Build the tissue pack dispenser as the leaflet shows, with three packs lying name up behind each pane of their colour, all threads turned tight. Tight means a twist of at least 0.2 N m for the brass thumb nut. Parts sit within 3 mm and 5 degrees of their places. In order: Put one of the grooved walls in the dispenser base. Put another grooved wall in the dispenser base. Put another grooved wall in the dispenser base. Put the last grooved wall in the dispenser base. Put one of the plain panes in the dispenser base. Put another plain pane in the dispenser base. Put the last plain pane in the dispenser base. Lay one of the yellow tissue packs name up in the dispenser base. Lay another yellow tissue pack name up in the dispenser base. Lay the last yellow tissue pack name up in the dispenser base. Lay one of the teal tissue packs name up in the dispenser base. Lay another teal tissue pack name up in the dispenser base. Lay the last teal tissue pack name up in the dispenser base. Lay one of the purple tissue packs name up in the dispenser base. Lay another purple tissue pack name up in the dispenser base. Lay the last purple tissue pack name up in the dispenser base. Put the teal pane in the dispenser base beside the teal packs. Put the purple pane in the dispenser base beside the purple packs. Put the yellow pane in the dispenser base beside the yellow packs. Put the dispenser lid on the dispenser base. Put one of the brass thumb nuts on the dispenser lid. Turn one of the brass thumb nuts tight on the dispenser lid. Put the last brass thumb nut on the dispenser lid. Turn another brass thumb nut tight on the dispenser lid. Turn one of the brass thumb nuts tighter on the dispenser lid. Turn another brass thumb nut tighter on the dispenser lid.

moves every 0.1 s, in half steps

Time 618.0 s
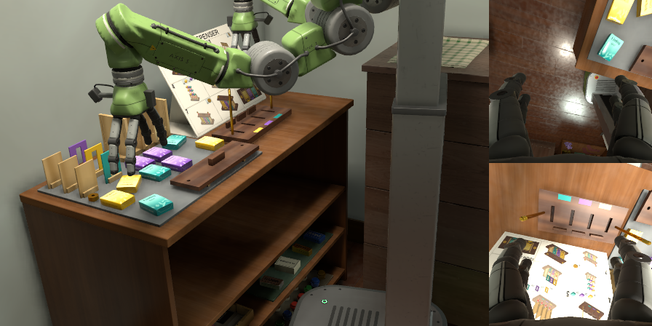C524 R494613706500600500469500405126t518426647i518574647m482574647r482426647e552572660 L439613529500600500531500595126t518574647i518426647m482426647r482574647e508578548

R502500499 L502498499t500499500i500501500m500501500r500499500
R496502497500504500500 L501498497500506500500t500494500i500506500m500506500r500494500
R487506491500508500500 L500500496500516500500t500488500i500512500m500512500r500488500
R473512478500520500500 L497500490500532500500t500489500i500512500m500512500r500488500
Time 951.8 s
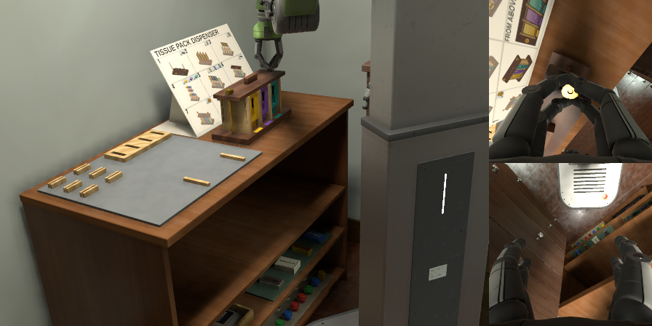C524 R594634645500600500405500468126t518426647i518574647m482574647r482426647e637593585 L512624722500600500597500477000t519500645i518493647m482499644r482506646e520559646

L499500498502546499500
hold
hold
hold
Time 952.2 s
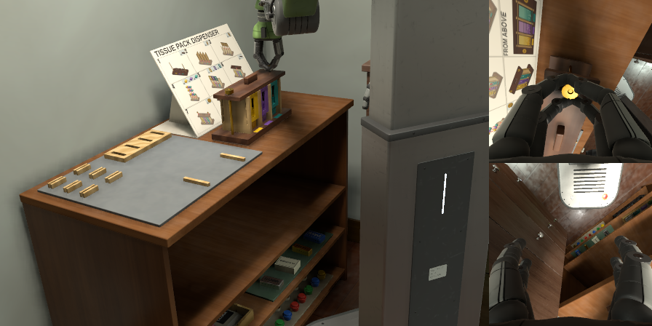C524 R594634645500600500405500468126t518426647i518574647m482574647r482426647e637593585 L512624722500600501594500467000t519500645i518493647m482499644r482506646e520560645

L499500498500496500500t500492495i500519490m500511494r500483491
L499500498500490500500t500501499i500509495m500502499r500493496
L499500498500476500500t499511502i500497499m500490502r500505500
L499500498500460500500t499515502i500491500m500487503r500509501
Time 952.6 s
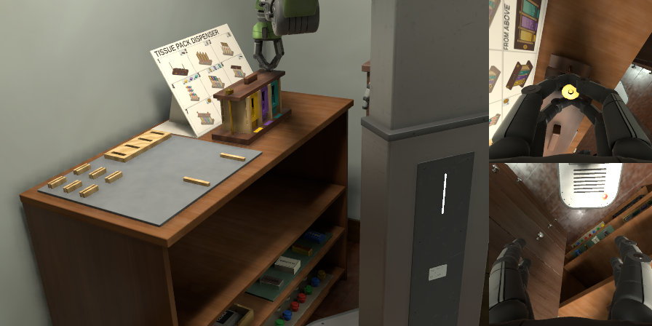C524 R594634645500600500405500468126t518426647i518574647m482574647r482426647e637593585 L512624722500600500597500475000t519502644i518495646m482498644r482505645e520560645

L501498497500432500500t499515503i500489501m500486503r500511502
L501498497500406500500t500509501i500491501m500490502r500509501
L501498497500394500500t500502500i500497500m500496500r500503500
L499498498500392500500m500499500
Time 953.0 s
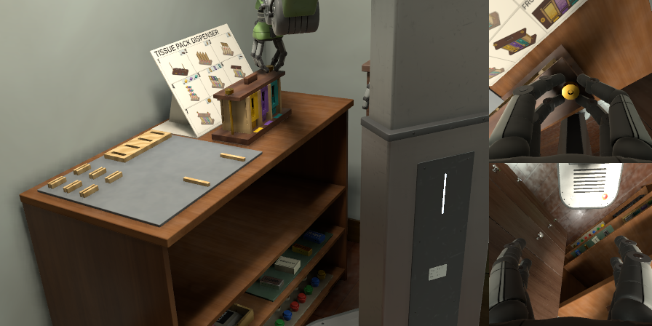C524 R594634645500600500405500468126t518426647i518574647m482574647r482426647e637593585 L512624722500600500594500534017t518517647i518484647m482484647r482516647e520563646

L499498498500392500500t500498500i500501500m500501500r500499500
L499498498500392500500
L501498497500392500500
L500498496500392500500
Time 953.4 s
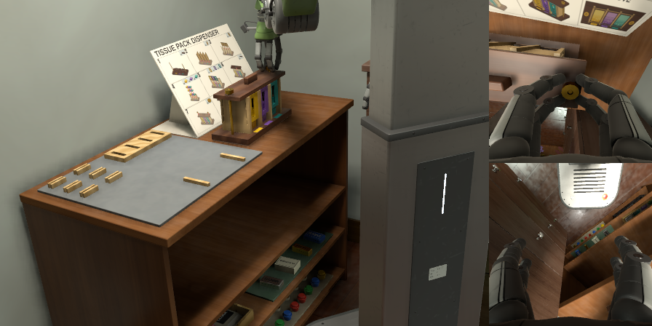C524 R594634645500600500405500468126t518426647i518574647m482574647r482426647e637593585 L512624723500600500542500591014t518515647i518485647m482485647r482515647e520565646

L500498496500390500500
L499498498500390500500
L499500498500392500500
L501500497500392500500
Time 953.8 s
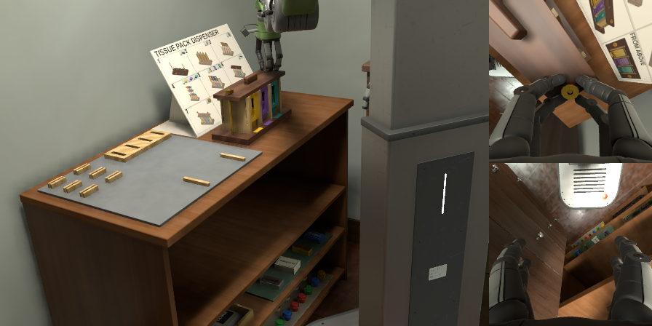C524 R594634645500600500405500468126t518426647i518574647m482574647r482426647e637593585 L512624723500600500456500590014t518515647i518485647m482485647r482515647e520568646

L501500497500392500500
L501498497500390500500
L499498498500390500500
L499498498500392500500
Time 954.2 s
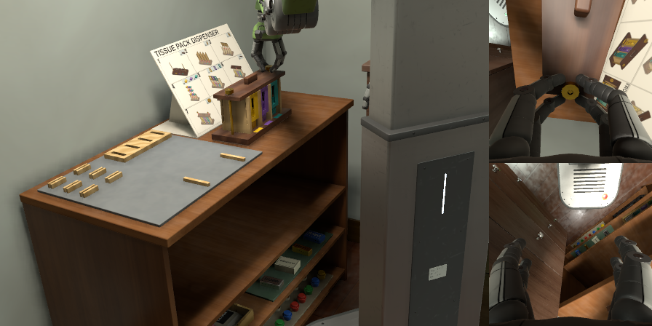C524 R594634645500600500405500468126t518426647i518574647m482574647r482426647e637593585 L512624722500600500409500541014t518515647i518485647m482485647r482515647e520570646

L499498498500392500500
L500498496500392500500
L500498496500392500500
L501498497500392500500
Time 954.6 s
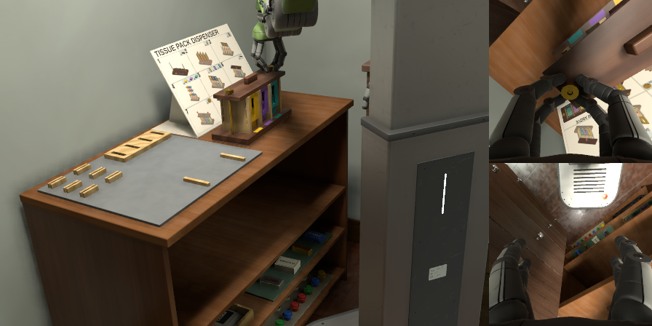C524 R594634645500600500405500468126t518426647i518574647m482574647r482426647e637593585 L512624722500600500410500456014t518515647i518485647m482485647r482515647e520572646

L500498500500390500500
L499498498500390500500
L500498496500392500500
L501498497502392499500
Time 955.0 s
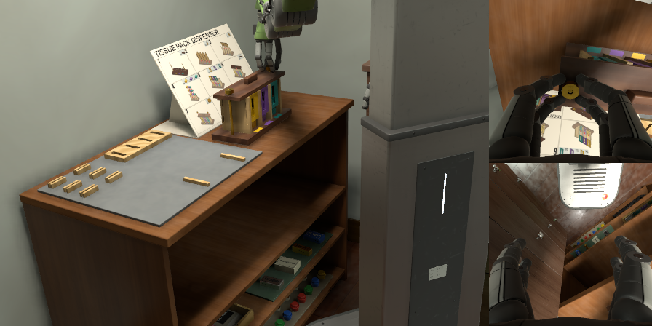C524 R594634645500600500405500468126t518426647i518574647m482574647r482426647e637593585 L512624722500600500468500405014t518515647i518485647m482485647r482515647e520572646

L501500497500390500500
L499498498500390500500
L498498496500392500500
L498498496500400500500
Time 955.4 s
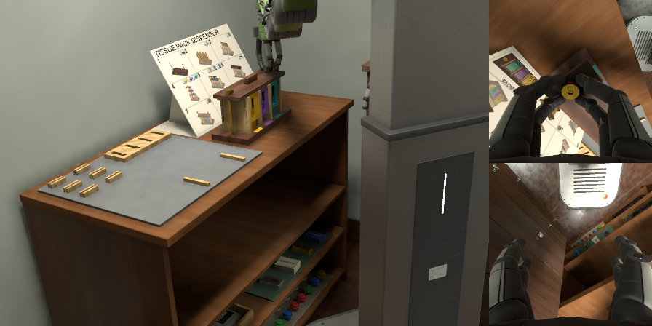C524 R594634645500600500405500468126t518426647i518574647m482574647r482426647e637593585 L512624722500600500536500407014t518515647i518485647m482485647r482515647e520573647

L499498498500436500500
L501498497500474500500
hold
hold
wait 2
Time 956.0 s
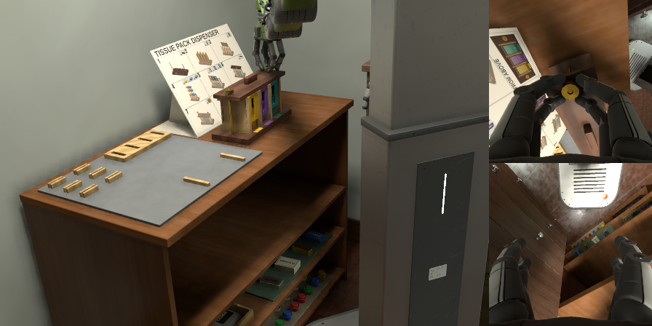C524 R594634645500600500405500468126t518426647i518574647m482574647r482426647e637593585 L512624722500600500561500421014t518515647i518485647m482485647r482515647e520573647

L498498496
hold
L498498496
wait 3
L499500498502502499500t500494500i500505500m500505500r500495500
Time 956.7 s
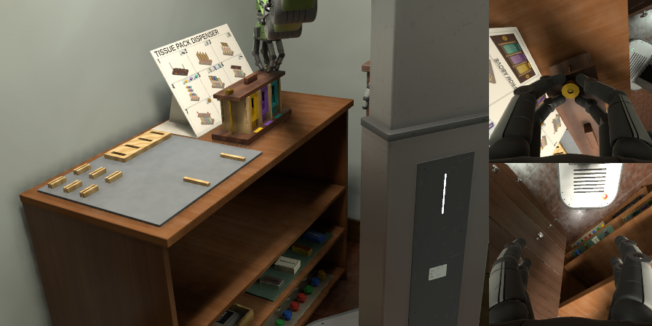C524 R594634645500600500405500468126t518426647i518574647m482574647r482426647e637593585 L512624722500600500561500421014t518515647i518485647m482485647r482515647e520573646

L499500498502504499500
L498498496501506502500t500494500i500505500m500506500r500495500
L501496497501506502500t500494500i500505500m500506500r500495500
L501498497500506500500t500494499i500506500m500506500r500495500
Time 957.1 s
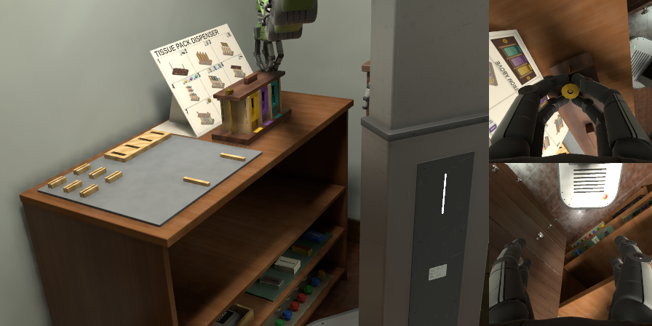C524 R594634645500600500405500468126t518426647i518574647m482574647r482426647e637593585 L512624722500600500558500418002t519508648i518490647m482492647r482509647e520574646

L499498498500510500500i500506500m500505500r500495500
L496498497500528500500t500496498i500505498m500504498r500496498
L498498496500550500500t500492497i500509496m500509496r500492496
L498498496500578500500t500493497i500508496m500507496
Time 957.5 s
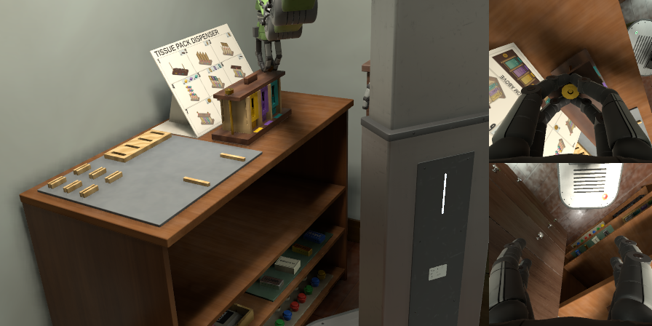C524 R594634645500600500405500468126t518426647i518574647m482574647r482426647e637593585 L512624722500600500534500406000t519505647i518492647m482494647r482507646e520573646

L498498496500598500500i500509496m500508497r500492497
L498498496500608500500t499493497i500510495m500509496r500491496
L498498496500610500500t499492497i500512495m500510496r500489496
L498498496500612500500t499491496i500513494m500512495r500488495
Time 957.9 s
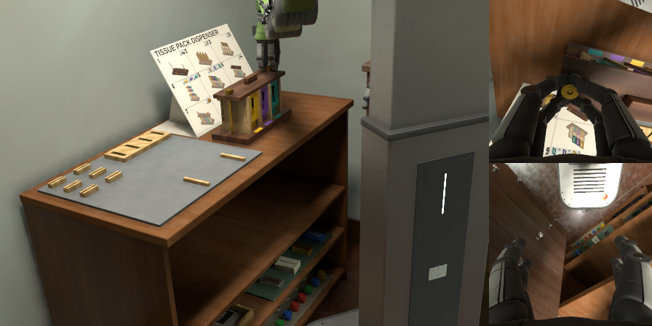C524 R594634645500600500405500468126t518426647i518574647m482574647r482426647e637593585 L512624722500600500468500405000t519504647i518492647m482495647r482506646e520573646

L498498496500612500500i500515493m500513494r500487494
L498498496500610500500t500491495m500514493
L498498496500610500500r500487493
L498498496500610500500
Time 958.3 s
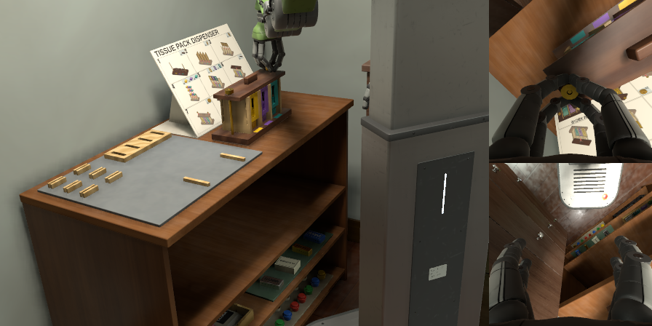C524 R594634645500600500405500468126t518426647i518574647m482574647r482426647e637593585 L512624722500600500406500466000t519503646i518492647m482495647r482506646e520572646

L500498496500612500500r500487494
L500498496500612500500
L500498496500610500500
L500498496500610500500
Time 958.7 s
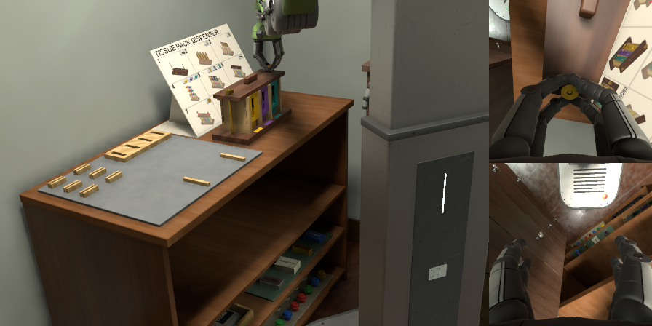C524 R594634645500600500405500468126t518426647i518574647m482574647r482426647e637593585 L512624723500600500410500544000t519503646i518492647m482495646r482506646e520570646

L500498496500612500500
L500498496500612500500
L497498495500610500500
L497498495500610500500i500515493
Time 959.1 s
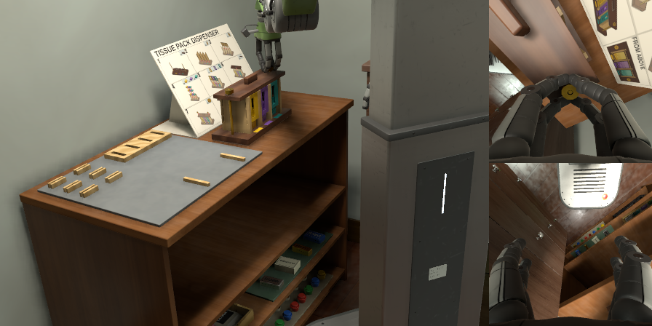C524 R594634645500600500405500468126t518426647i518574647m482574647r482426647e637593585 L512624723500600500469500595000t519503646i518492647m482495646r482506647e520568646

L497498495502610499500
L497498495502610499500
L497498495501612502500
L498498496501612502500
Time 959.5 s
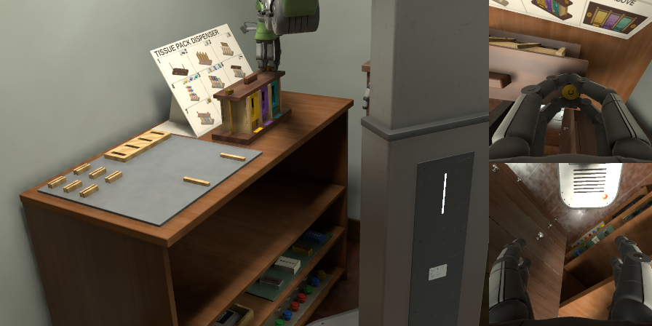C524 R594634645500600500405500468126t518426647i518574647m482574647r482426647e637593585 L512624722500600500547500588000t519504646i518493647m482496646r482507647e520566645

L498498496500610500500
L498498496500610500500
L498498496500610500500
L498498496500610500500
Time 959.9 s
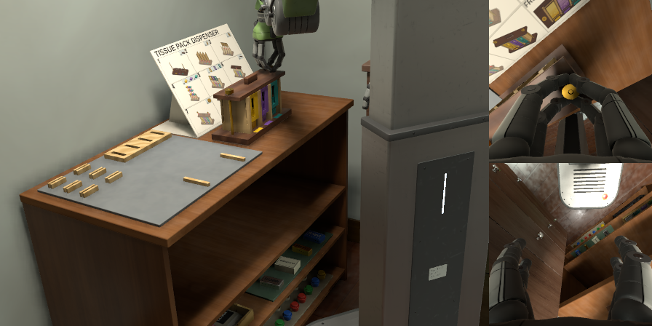C524 R594634645500600500405500468126t518426647i518574647m482574647r482426647e637593585 L512624722500600500593500537000t519504646i518493647m482496646r482507647e520564645

L498498496500610500500
L498498496500612500500
L498498496500604500500
L498498496500566500500
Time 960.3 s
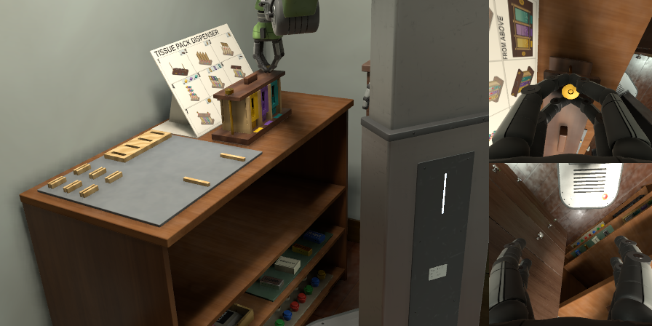C524 R594634645500600500405500468126t518426647i518574647m482574647r482426647e637593585 L512624722500600500589500455000t519504646i518493647m482495646r482507647e520560645

L498498496500526500500
hold
hold
L498498496500494500500
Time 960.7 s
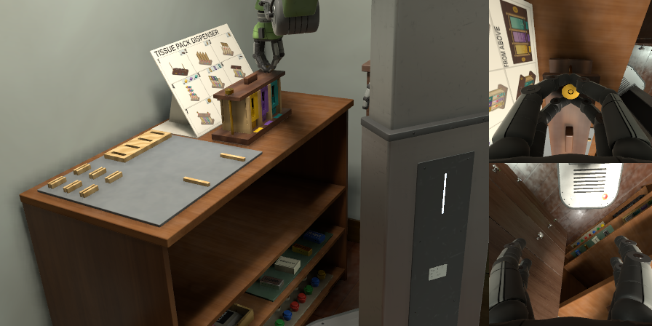C524 R594634645500600500405500468126t518426647i518574647m482574647r482426647e637593585 L512624722500600500587500450000t519504646i518493647m482495646r482507647e520560645

L498498496500488500500t499496497i500509495m500507495r500491495
L498498496502476499500t499505499i500500498m500497498r500501498
L498498496502460499500t499510500i500493500m500491500r500508500
L498498496500430500500t500510501i500492501m500491501r500508501
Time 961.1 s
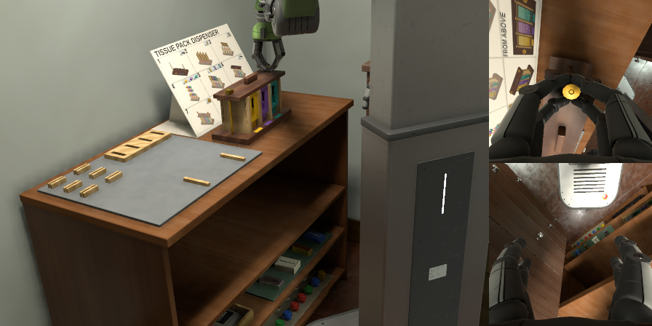C524 R594634645500600500405500468126t518426647i518574647m482574647r482426647e637593585 L511624722500600500596500471005t518510646i518490646m482490645r482510646e520561645

L500498496500402500500t500508501i500493501r500507501
L501498497500388500500
L501498497500388500500t500501500
L501498497500388500500
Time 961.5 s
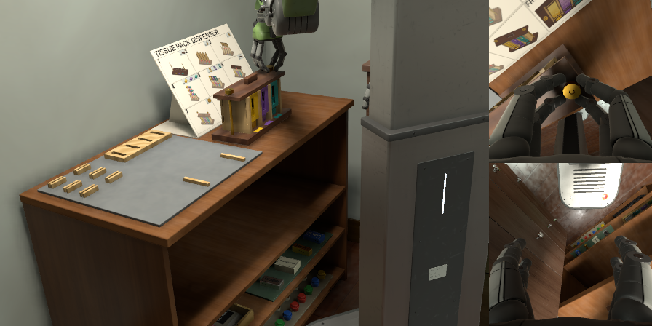C524 R594634645500600500405500468126t518426647i518574647m482574647r482426647e637593585 L511624722500600500588500547015t519516646i518485647m482486646r482515646e520564645

L501498497500388500500t500499500
L499498498500388500500
L499498498500388500500
L499498498500388500500
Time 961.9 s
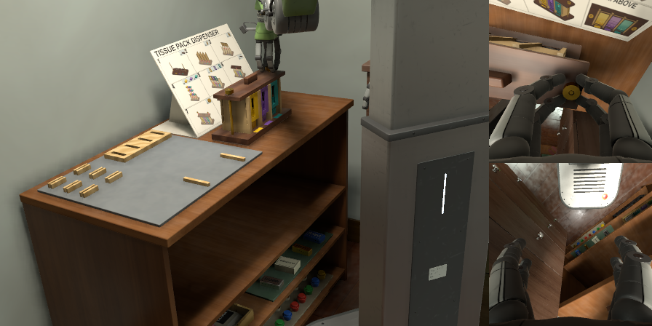C524 R594634645500600500405500468126t518426647i518574647m482574647r482426647e637593585 L511624722500600500526500597014t519515646i518485647m482486646r482515646e520567646

L501498497500388500500
L501500497500388500500
L501500497500388500500
L499498498500388500500
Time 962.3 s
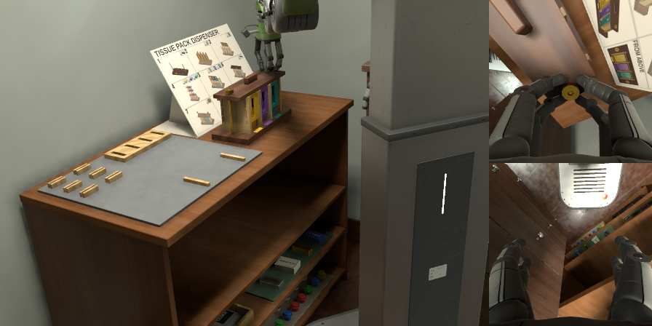C524 R594634645500600500405500468126t518426647i518574647m482574647r482426647e637593585 L512624722500600500448500585014t519515646i518485647m482486646r482515646e520569646

L498498496500388500500
L500498496500388500500
L501498497500388500500
L499498498500388500500
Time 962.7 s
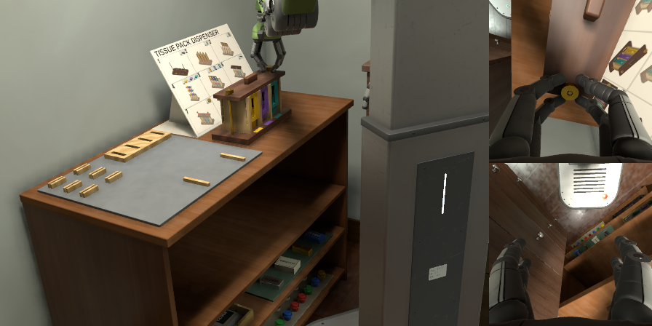C524 R594634645500600500405500468126t518426647i518574647m482574647r482426647e637593585 L512624722500600500405500531014t519515646i518485647m482486646r482515646e520571646

L499498498500388500500
L501500497500388500500
L501498497500388500500
L501498497500388500500
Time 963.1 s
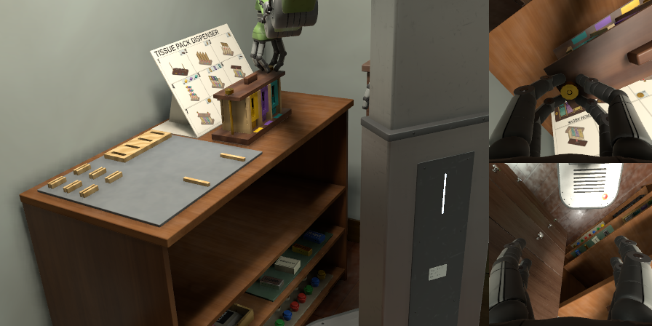C524 R594634645500600500405500468126t518426647i518574647m482574647r482426647e637593585 L512624722500600500418500443014t519515646i518485647m482486646r482515646e520572646

L499498498500388500500
L499498498502388499500
L498498496502388499500
L500498496500388500500
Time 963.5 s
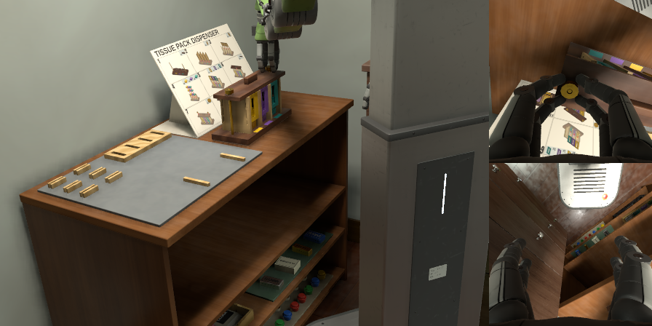C524 R594634645500600500405500468126t518426647i518574647m482574647r482426647e637593585 L511624722500600500484500401014t519515646i518485647m482486646r482515646e520573646

L501498497500386500500
L501498497500388500500
L499500498500396500500
L499498498500432500500
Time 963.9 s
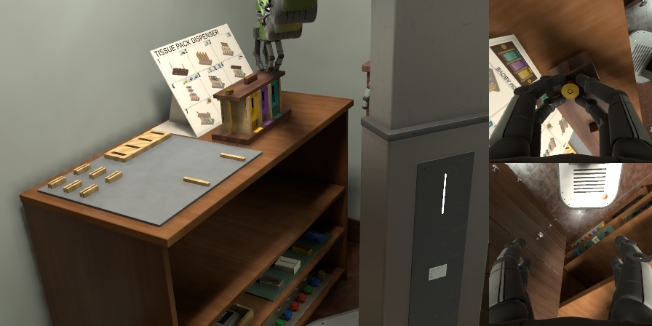C524 R594634645500600500405500468126t518426647i518574647m482574647r482426647e637593585 L511624722500600500557500418014t519515646i518485647m482486646r482515646e520573646

hold
hold
hold
Lt500495500i500505500m500505500r500495500
L501498497500504500500
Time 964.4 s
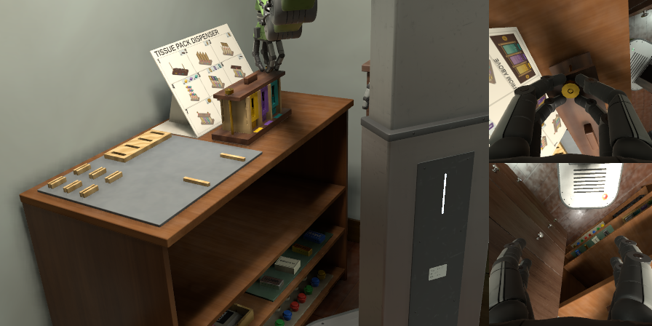C524 R594634645500600500405500468126t518426647i518574647m482574647r482426647e637593585 L512624722500600500561500420010t519513647i518487647m482487647r482513647e520573646

L499498498500506500500t500495500i500505500m500505500
L499498498500506500500t500495500i500501500m500505500r500495500
L498498496500506500500t500495500m500505500r500495500
L500498496500512500500t500495500m500505500r500495500
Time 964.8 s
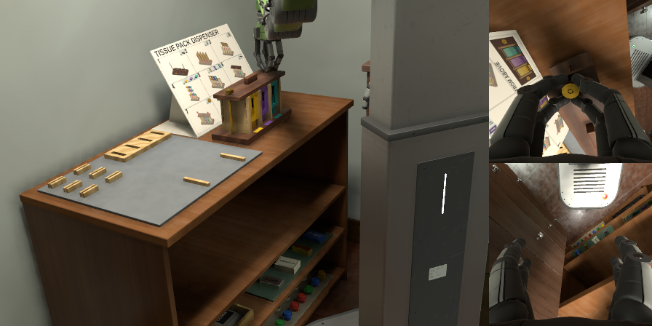C524 R594634645500600500405500468126t518426647i518574647m482574647r482426647e637593585 L512624722500600500557500418004t519508647i518488647m482493647r482508647e520573646

L498500496500530500500t500498499i500503499m500502499r500499499
L499500498500550500500t500494497i500510497m500507497r500493497
L499498498502576499500t500491496i500515495m500512495r500488495
L498498496502598499500t500491496i500515494m500514494r500486494
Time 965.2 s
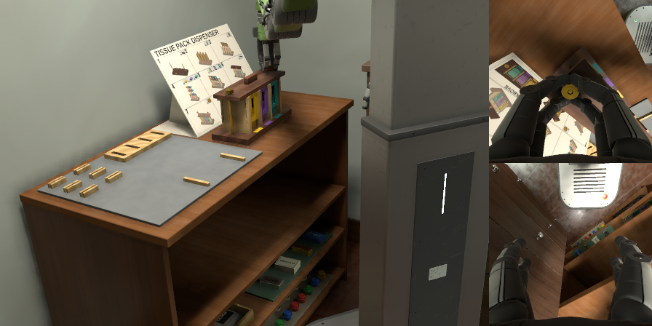C524 R594634645500600500405500468126t518426647i518574647m482574647r482426647e637593585 L512624722500600500517500401000t519504646i518492646m482495646r482507646e520573646

L498498496500608500500
L498498496501610502500
L498498496501610502500
L498498496500610500500
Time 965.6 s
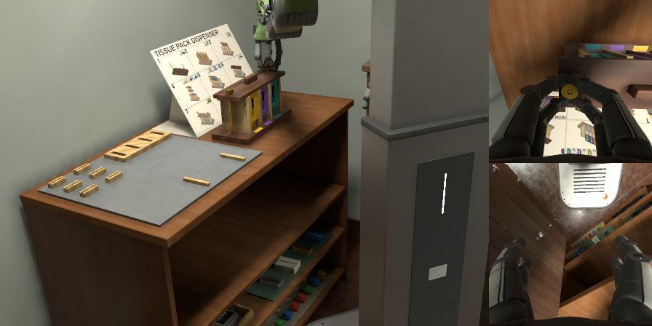C524 R594634645500600500405500468126t518426647i518574647m482574647r482426647e637593585 L512624722500600500441500419000t519504646i518492646m482495646r482506646e520573646

L498498496500612500500
L498498496500612500500
L498498496500610500500
L498498496500610500500
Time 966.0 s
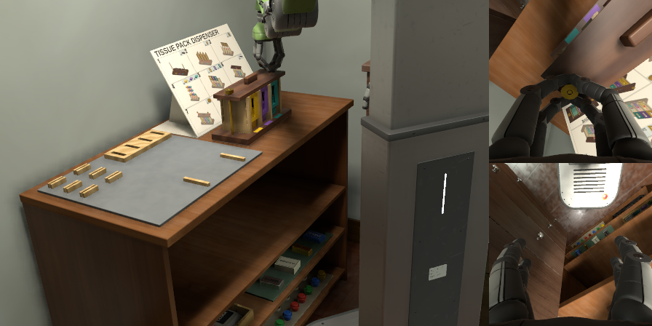C524 R594634645500600500405500468126t518426647i518574647m482574647r482426647e637593585 L512624722500600500401500486000t519504646i518492646m482495646r482506646e520572646

L498498496500610500500
L500498496501612502500
L500498496501610502500
L498498496500610500500
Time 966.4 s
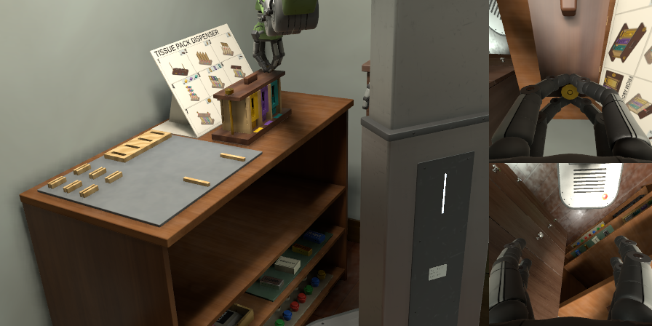C524 R594634645500600500405500468126t518426647i518574647m482574647r482426647e637593585 L512624723500600500421500561000t519504646i518493646m482495646r482506646e520570646

L498498496500610500500
L497498495500612500500
L497498495500612500500
L498498496500610500500
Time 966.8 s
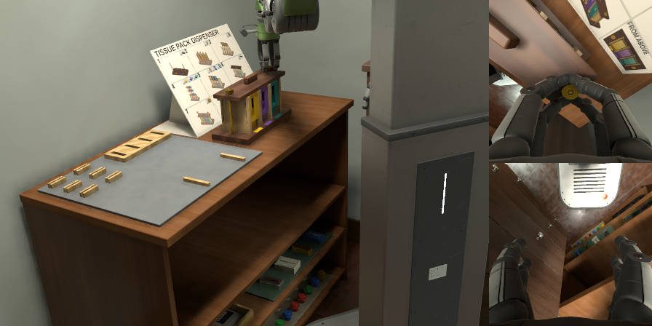C524 R594634645500600500405500468126t518426647i518574647m482574647r482426647e637593585 L512625722500600500489500599000t519504646i518493646m482496646r482507646e520568646

L498498496501610502500
L497496495501612502500
L497496495500610500500
L498498496500610500500t499492496
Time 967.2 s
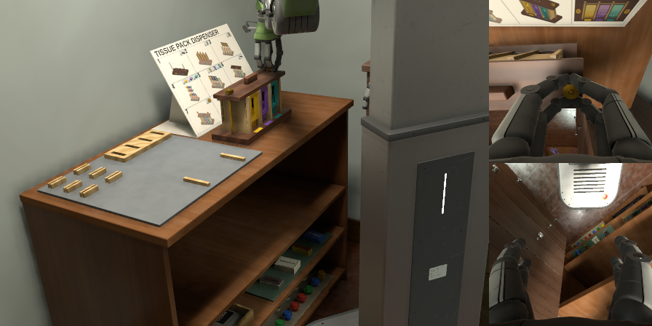C524 R594634645500600500405500468126t518426647i518574647m482574647r482426647e637593585 L512624722500600500563500577000t519504646i518493646m482496646r482507647e520566645

L498498496500610500500
L498498496500612500500
L498498496500610500500
L498498496500610500500
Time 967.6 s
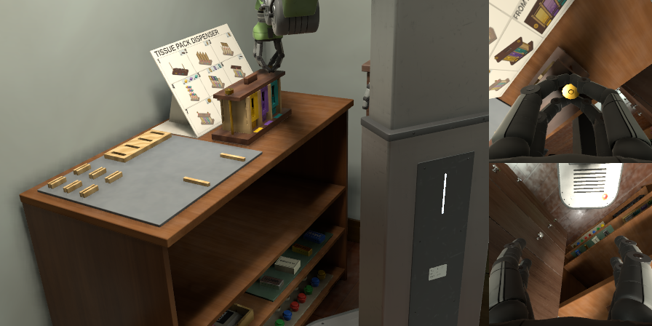C524 R594634645500600500405500468126t518426647i518574647m482574647r482426647e637593585 L512624722500600500598500518000t519504646i518493646m482496646r482507647e520563645

L498498496500612500500
L498498496500604500500
L498498496500566500500
L498498496500526500500
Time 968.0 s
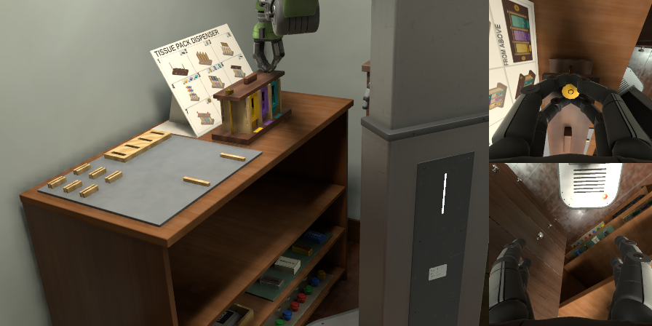C524 R594634645500600500405500468126t518426647i518574647m482574647r482426647e637593585 L512625722500600500588500452000t519504646i518493646m482496646r482507647e520560645

hold
hold
L498498496502494499500
L498498496502488499500t500497498i500508496m500507496r500491496
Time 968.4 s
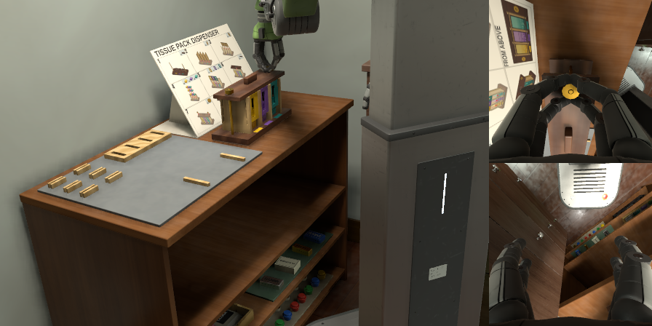C524 R594634645500600500405500468126t518426647i518574647m482574647r482426647e637593585 L512625722500600500588500452000t519503645i518495646m482496646r482507647e520560645

L498498496500476500500t500505500i500499499m500497499r500501499
L498496496500460500500t500512501i500491501m500490500r500507500
L500496496500430500500t499511501i500489501r500508500
L500498496500402500500t499509502m500493501r500507501
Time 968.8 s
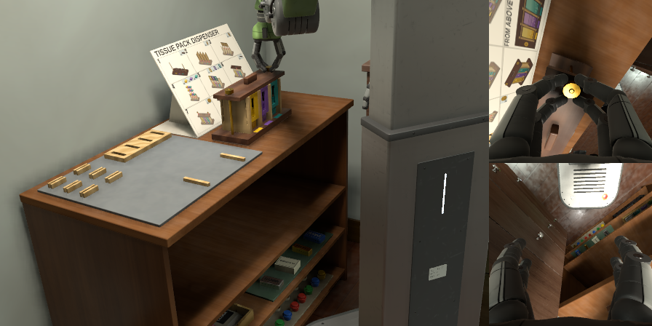C524 R594634645500600500405500468126t518426647i518574647m482574647r482426647e637593585 L511624722500600500598500479008t519513646i518488646m482489646r482511646e520562645

L500500496500390500500t500503501i500496501
L501498497500388500500
L499498498500388500500t500499499m500499500
L499498498502388499500i500501500
